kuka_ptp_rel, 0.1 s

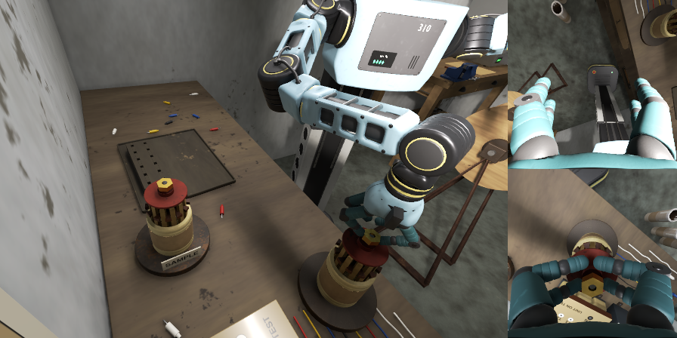R joints 66 29 -60 72 -110 101 154, 549 -183 1018, -9 5 -99, 47 88 0, 4, tips 19 -12 106, 19 9 104, -19 19 109, -19 -19 109. L joints 121 43 -93 104 -64 101 -27, 421 151 1259, 0 0 -100, 0 -100 0, 112, tips 19 66 131, 19 -66 131, -19 -66 131, -19 66 131. Torso joints 807. Base. Camera 819 -469 1390, -76 13 -63, 7 99 11

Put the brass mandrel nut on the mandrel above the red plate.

R: PTP_REL {A1 -0.01, A2 -0.02, A3 0.01, A4 0.06, A5 -0.14, A6 -0.03, A7 1.12}
R: GRIP(3.8)
